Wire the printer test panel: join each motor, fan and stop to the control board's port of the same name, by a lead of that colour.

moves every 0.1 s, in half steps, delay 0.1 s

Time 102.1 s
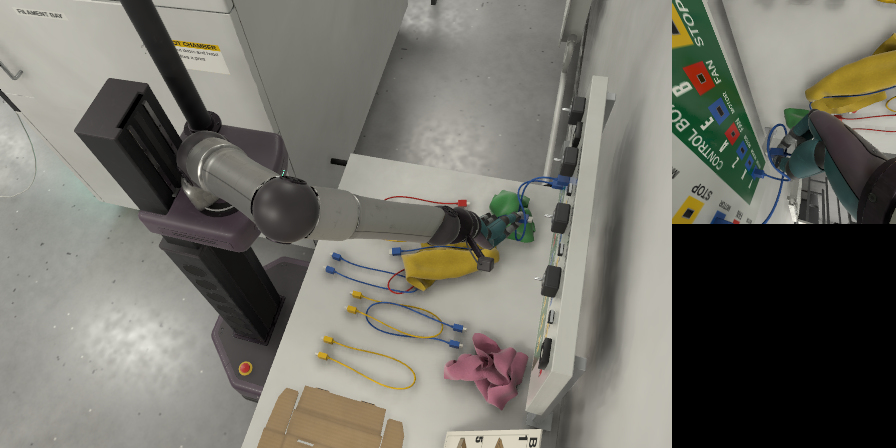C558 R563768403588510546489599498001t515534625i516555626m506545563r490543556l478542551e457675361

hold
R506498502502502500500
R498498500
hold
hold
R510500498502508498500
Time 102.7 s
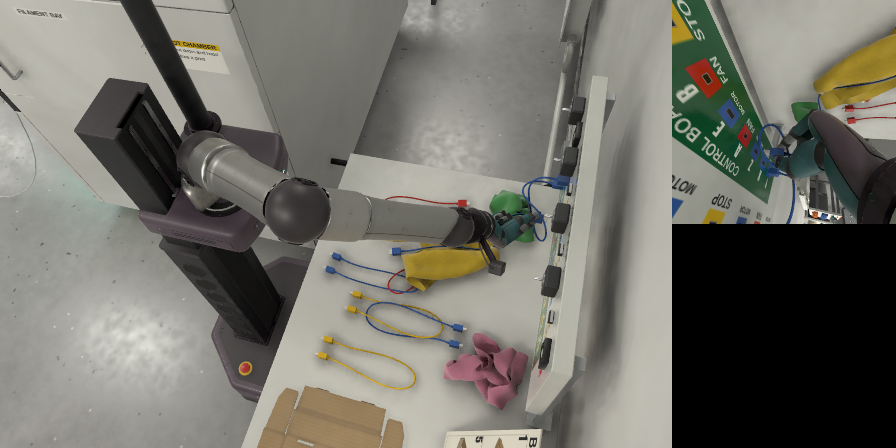C558 R567768403589509544489599503001t515534625i516555626m506545563r490543556l478542551e460677362

R520500497502514496500
R524498495502514496500
R520496495
R516496497
R512498497
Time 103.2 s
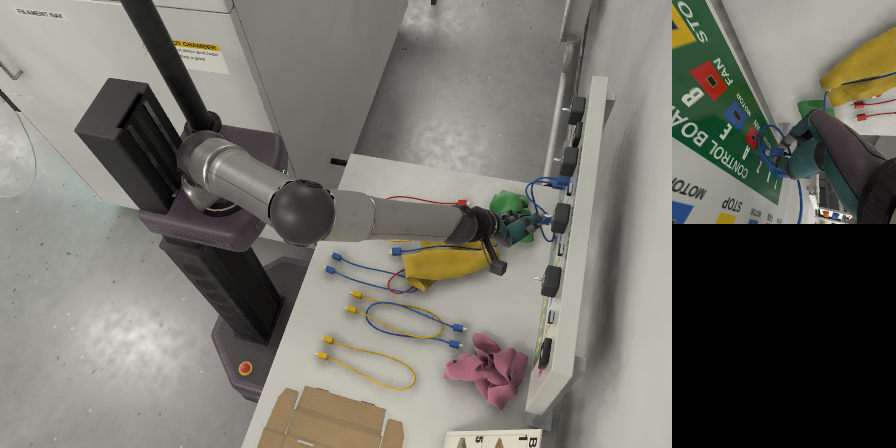C558 R571768402592507538491599504001t515534625i516555626m506545563r490543556l478542551e462679362

hold
hold
hold
hold
hold
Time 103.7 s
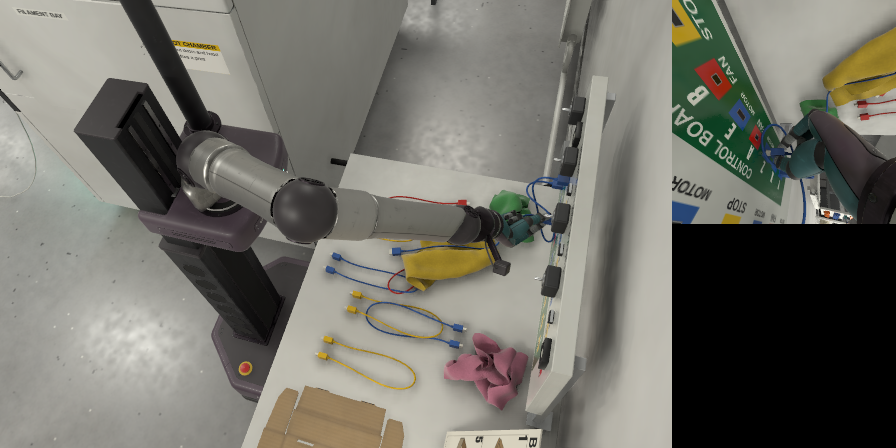C558 R572768402592507538491599504001t513534624i516555626m506545563r490543556l478542551e462679363

hold
hold
R496498500
R490498502
R478498507
R470498509
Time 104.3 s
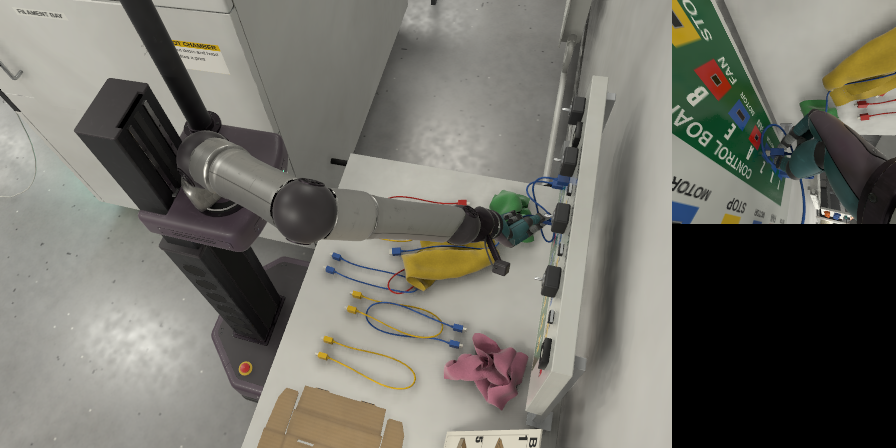C558 R572768402592507538491599504001t514534624i516555626m506545563r490543556l478542551e461679362

R474496509
hold
R494498502
hold
hold
hold
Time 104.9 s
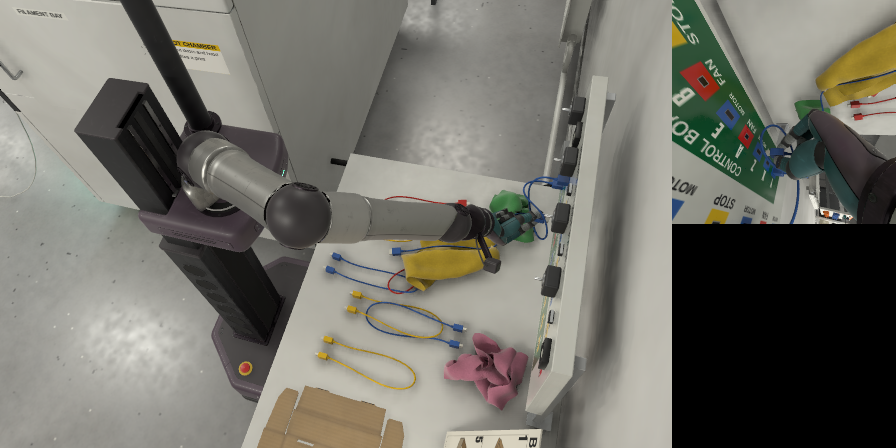C558 R568768403592507538491600504001t514534624i516555626m506545563r490543556l478542551e459679360

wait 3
R504498496506494504500
R512498491512488509500
R519496489512488509500
R518496491
R514496495502498502500
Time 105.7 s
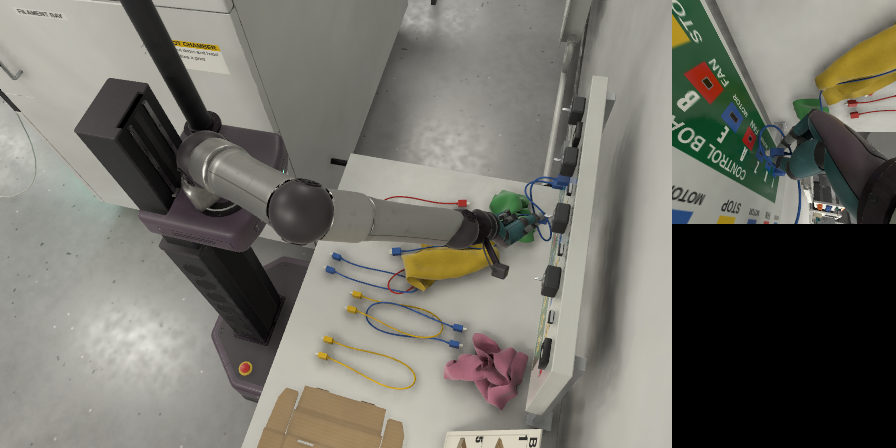C558 R570768402590508543487599509001t514534624i516555626m506545563r490543556l478542551e462678363

R510498494
R506498498
hold
hold
hold
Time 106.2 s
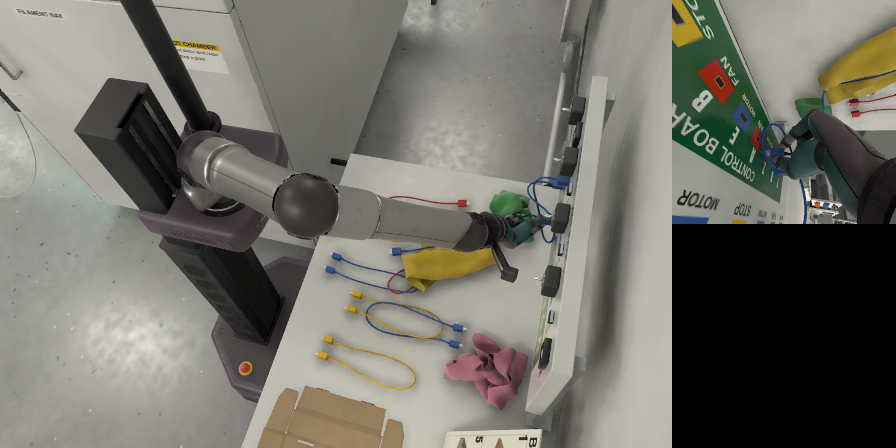C558 R572768401590509543486599509001t514534624i516555626m506545563r490543556l478542551e463678364

hold
R500496500496500504500
R502494500494500510500
R502492500491500512500
R502492498491500512500
R500496496498500504500
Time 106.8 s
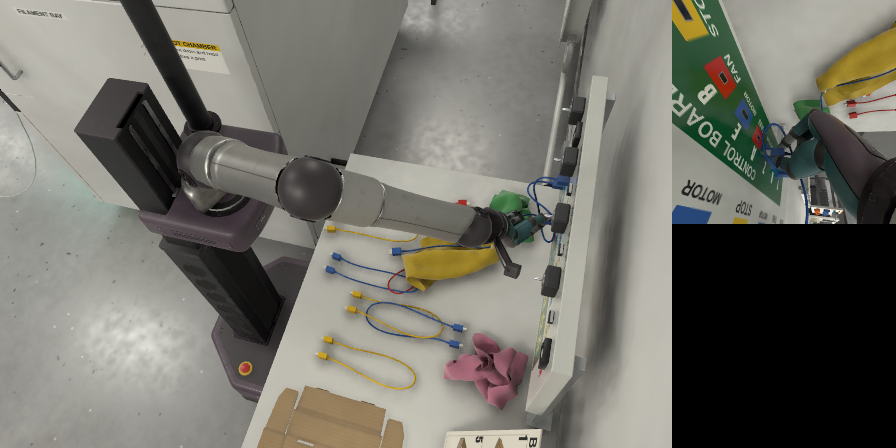C558 R573767401589516543480598505001t513534624i516555626m506545563r490543556l478542551e465673371

R500500494504500494500
R500504494511502484500
R500504494515502481500
R502504498515502483500
R504500500513500489500
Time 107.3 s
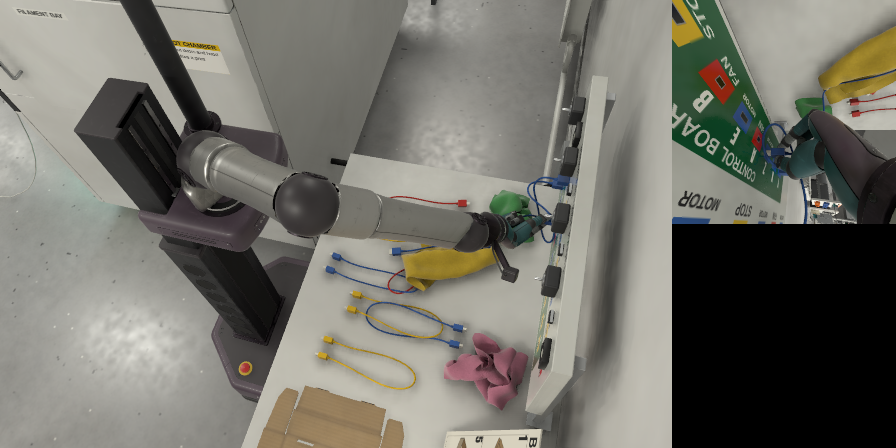C558 R573768401590505543488599512001t512535624i516555626m506545563r490543556l478542551e462681362

R504496500504500500500
R504492498496500510500
R502490498492500510500e516460541
R502492496492500508500e511474529
R502494496e505488514
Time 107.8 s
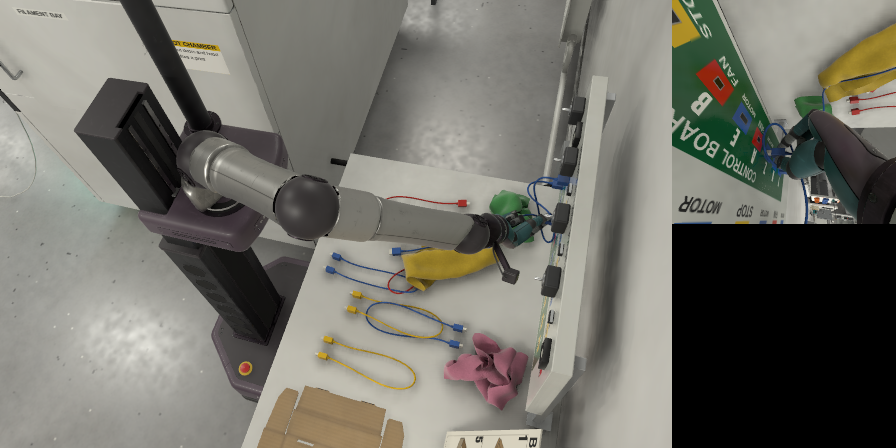C558 R573768401589509544485598511000t513535624i516556626m506545563r490543556l478542551e463678365

hold
hold
hold
hold
R506494496502500504500
R510492494502500508500
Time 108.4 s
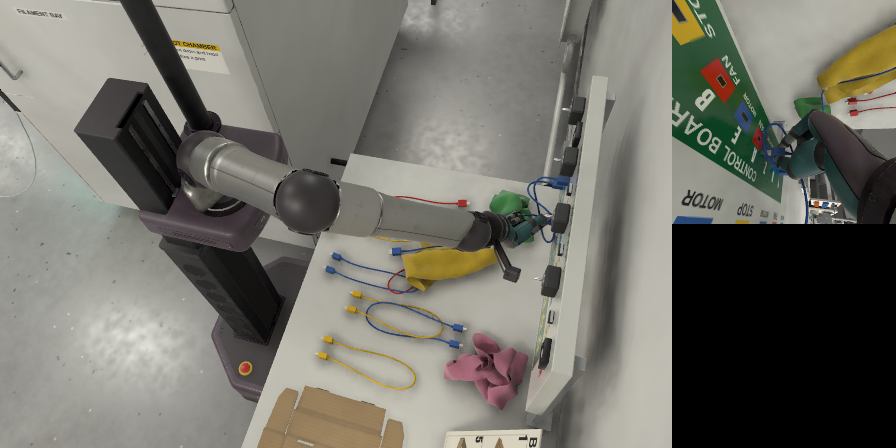C558 R573768401589511544483598510000t512535624i516556626m506545563r490543556l478542551e464677366

R512490495502500510500
R514490493
R516492491
R516492491502502500500
R514494491
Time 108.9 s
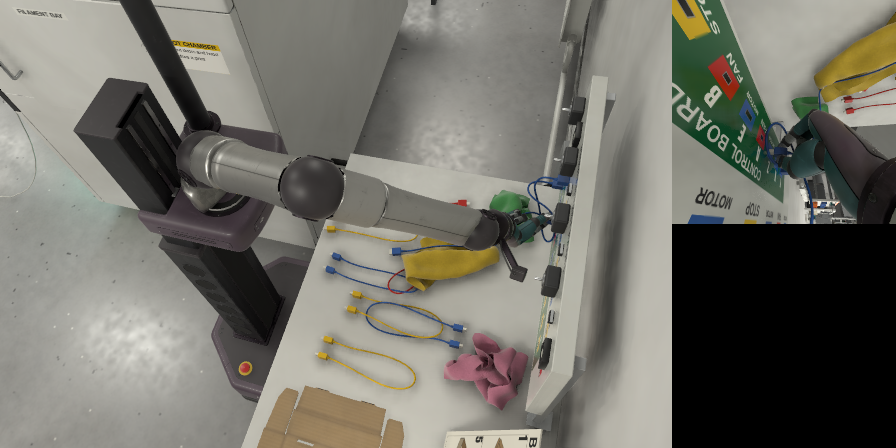C558 R575767401588515545478597511000t510539623i516555626m506545563r490543556l478542551e466675370

hold
R496498496498502496500
R492500498496502494500
R492500498
hold
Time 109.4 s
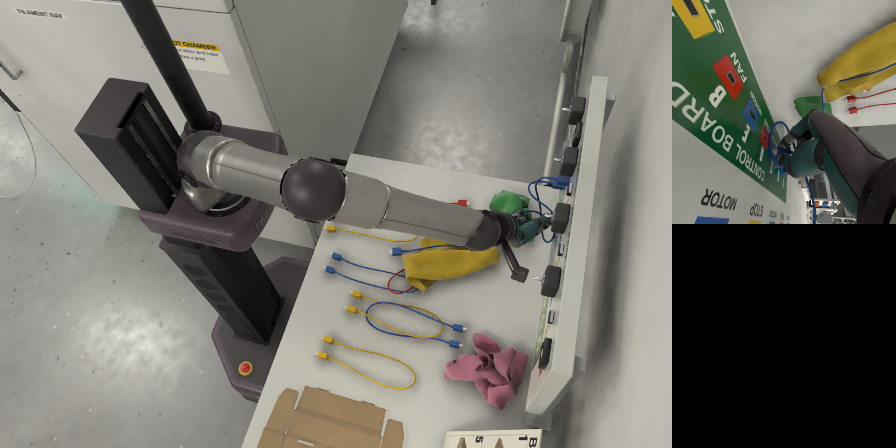C558 R575767401589513544480597511000t509540623i516555626m506545562r490543556l478542551e466676369

hold
hold
R484498503500500498500
R470498509500500496500
R459500512
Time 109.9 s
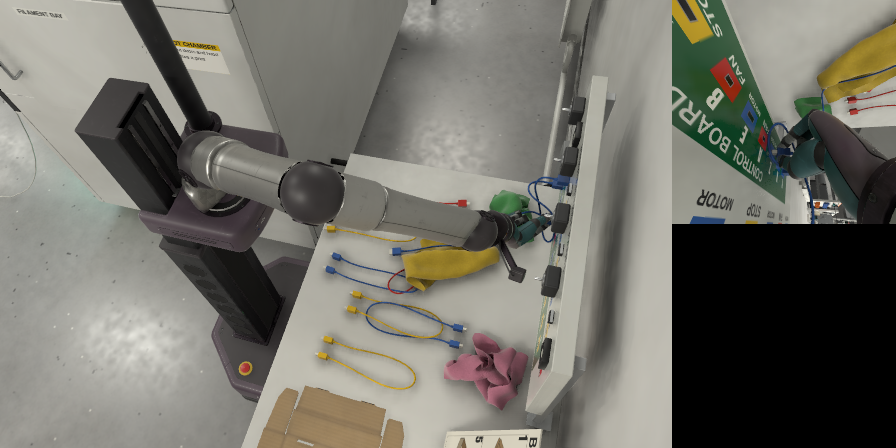C558 R573767401589512544481598511000t508537623i516555626m506545562r490543556l478542551e464676367

R459500512
R472500509
hold
hold
hold
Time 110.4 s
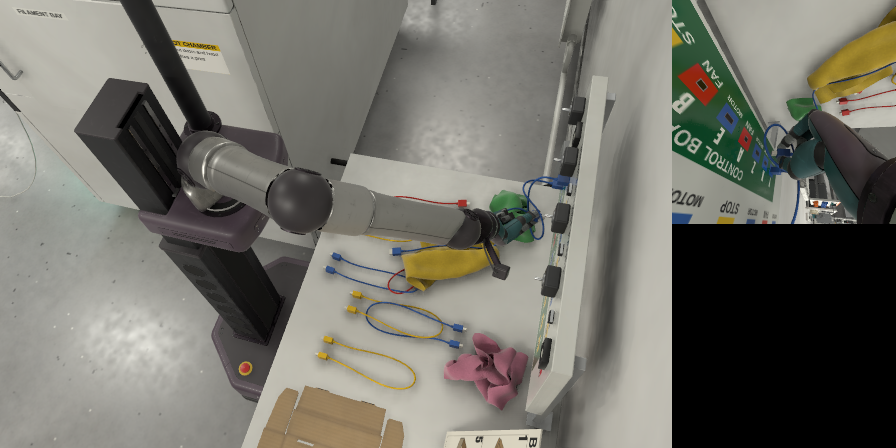C558 R568767403589512544482598511000t508536623i516555626m506545562r490543556l478542551e461675365

hold
R466498506490494504500t509520493i504477490
R431500513480486509500t509519494i504479491
R395506519467476517500t509518494
R375514520457468522500i503480492
R371526520451462524500t508517494
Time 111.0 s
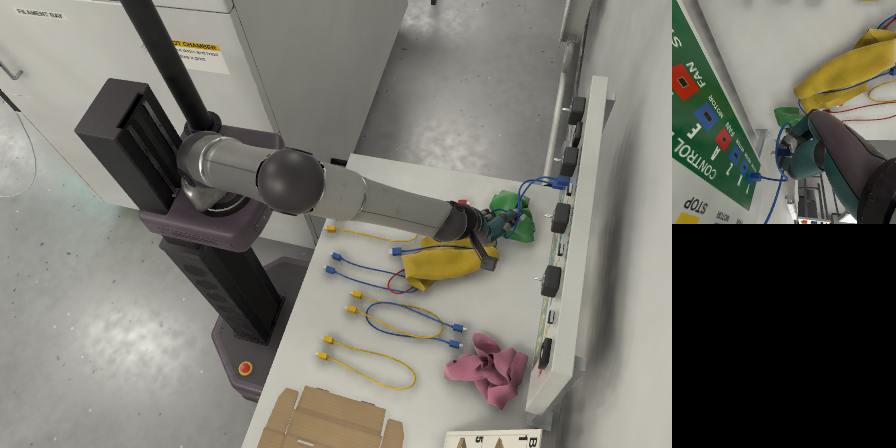C558 R553769406582526551474596492000t508536624i516555626m506545562r490543556l478542551e458663372

R375536518447460524500t508517495
R387546521445458522500
R399552528445458518500
R412554540445456514500
R423554555446456510500
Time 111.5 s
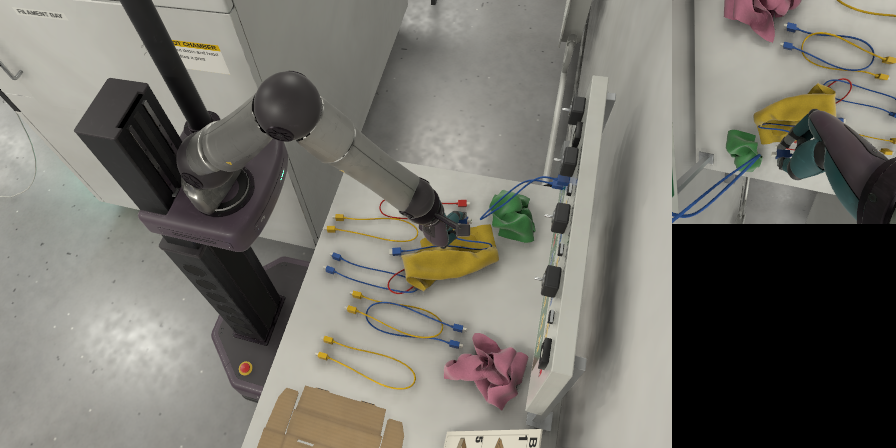C558 R528780411559558556471580447000t508534624i516554626m506545562r490543556l478542551e461651397

R441548569448456506500i503482493
R456542580452456504500
R472536589454456500500
R488534598456456496500
R505532606454454490500
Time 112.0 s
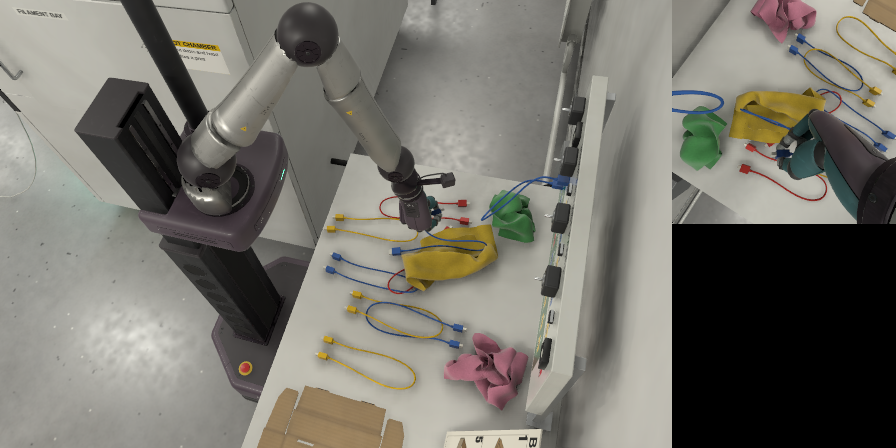C558 R518791428540578548493554416000t508535624i518554626m506545562r490543556l478542551e465654439

R525532613455452486500
R549532614457450482500
R567534613459450478500
R572536601465454476500
R566540587473460477500
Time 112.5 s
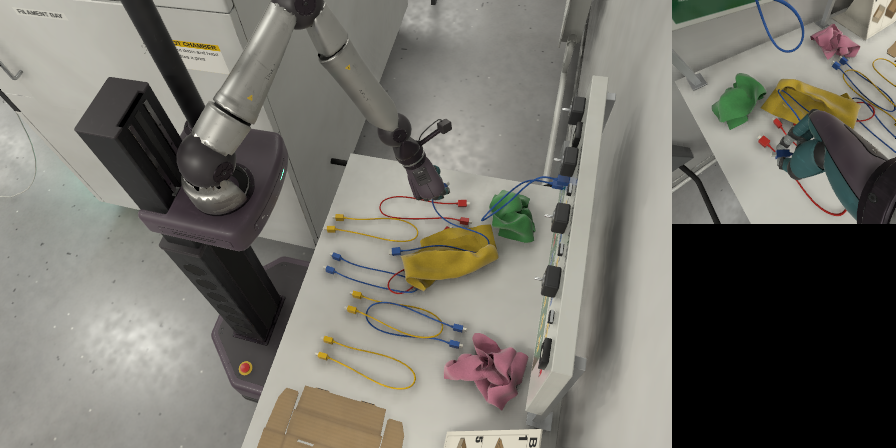C558 R529799452536587535531525408000t508535624i518554626m506545562r490543556l478542551e454676480

R551542572479468479500
R537546558485474483500
R520552537490484490500
R507554516496492494500t509517495
R500548502
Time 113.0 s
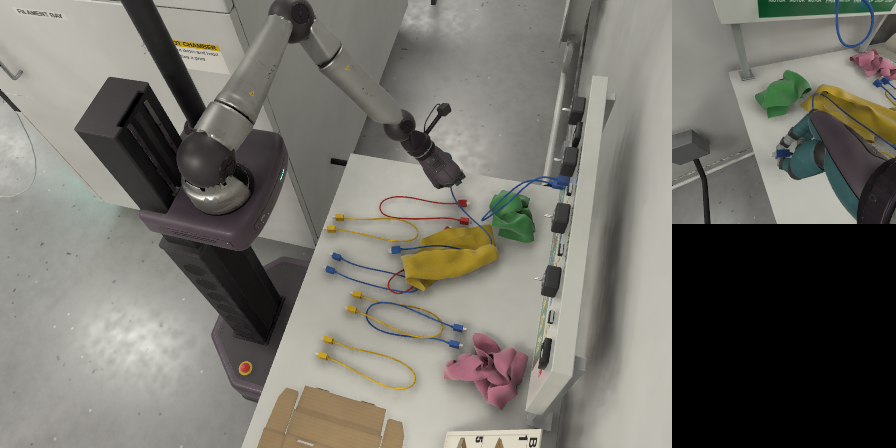C558 R537810463539586532549510413000t508535624i518554626m506545562r490543556l478542551e447697493

R498534498
R498518498
hold
hold
hold
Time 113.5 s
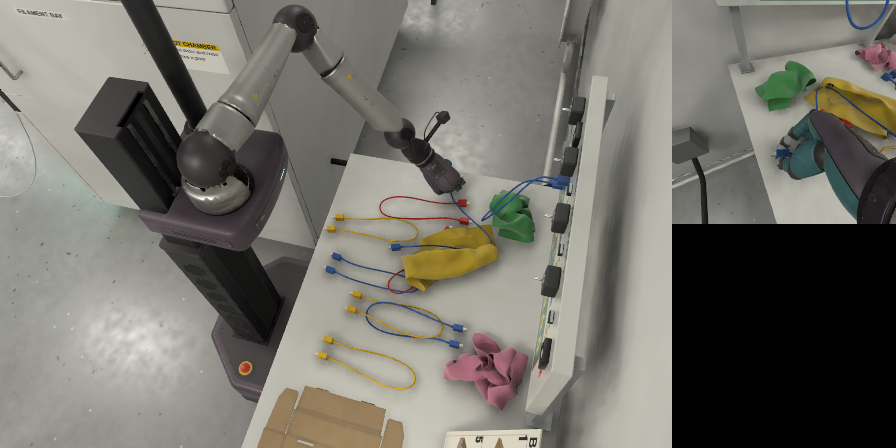C558 R537814463539586532549510413000t509535624i518554626m506545562r490543556l478542551e448702493

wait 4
Rt505509498i501491497
Rt499500500i500499500
Rt500498500i500502500
Rt500496500i499504500
Rt503490500i499513499m500499503r500499502l500499501
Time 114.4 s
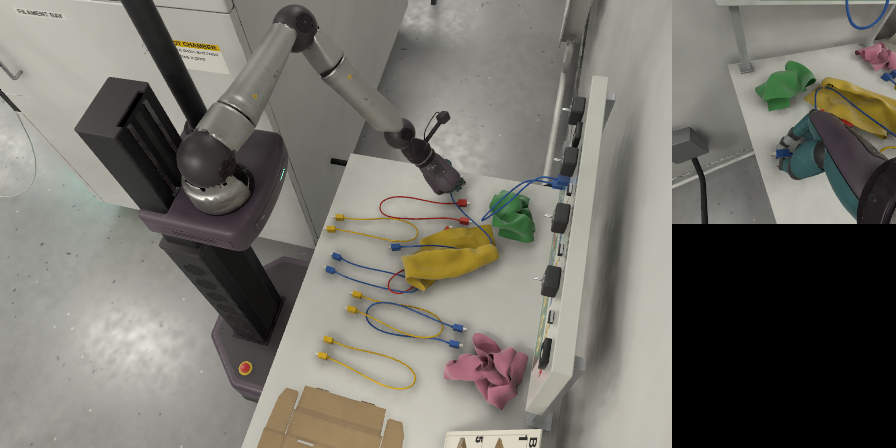C558 R537814463539586532549510413002t507532624i518555627m506545562r490543556l478542551e448702493

Rt506488500i497519499m500499506r500497503l500500503
Rt506493500i498516498r500498506l501498505
Rt504500500i499504499r500499504l500499503
Rt502503500m500500506l501498504
Rr500500502
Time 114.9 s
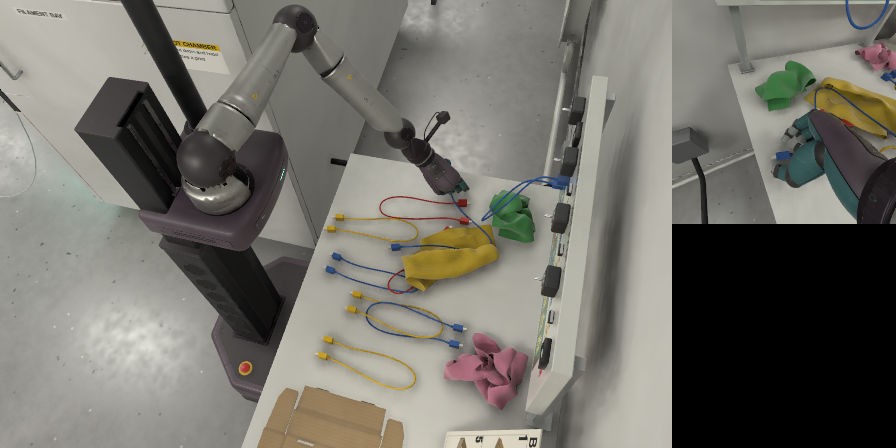C558 R537814463539586532549510413019t514523624i515571625m506544568r490540561l478540556e448702493

Rm500500502l501499503
Rm500500502r500500502
R498492498r500500502
R498482498r500500502
R492468492502496494500r500500502
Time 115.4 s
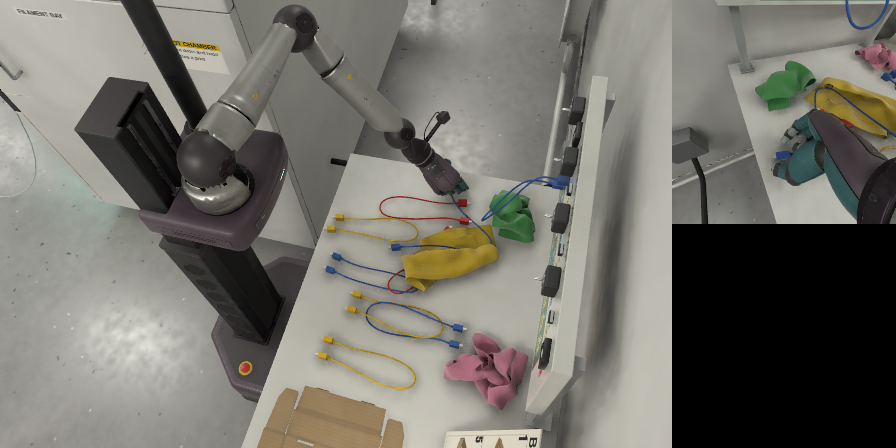C558 R537813463539586532549510413017t515525624i516569625m507544574r490540564l479539559e448701493

R481458481505488486500e482482507
R469460473507480478500
R459474466507474472500
R458490462507472470500
R458498462507472468500
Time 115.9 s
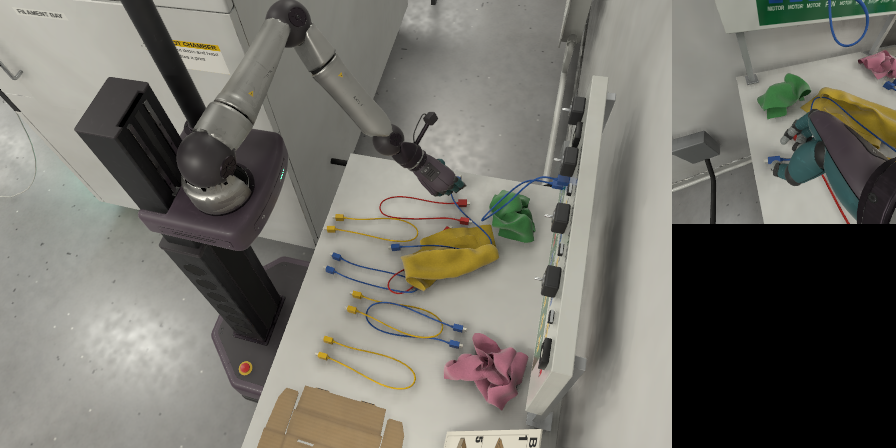C558 R532806459545580540560506420017t515525624i516569625m507544574r490540566l479539559e443703496

R467498469507478474500
R479498477505486482500
hold
R494498496
hold
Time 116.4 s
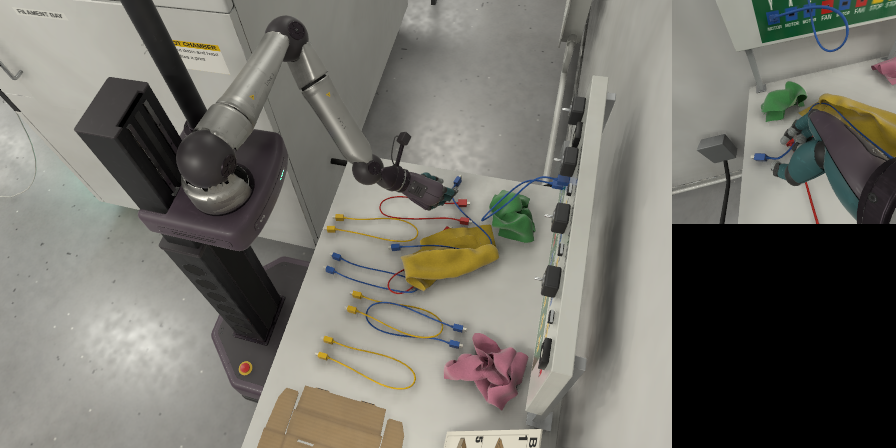C558 R528806454551571549570500428017t515525624i516569625m507544574r490540566l479539559e441712498

hold
hold
R517508517502492500500t500498500i499501500e510508496
R536516536502484500500e516516493
R544522542502480500500
